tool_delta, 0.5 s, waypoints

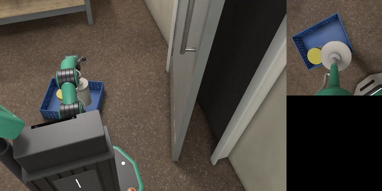R -390 1354 1105, -3 98 17, 90 10 -42, 0. Camera 1684, 1 80 60, 100 -2 0

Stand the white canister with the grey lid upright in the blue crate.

R503492501502501499500
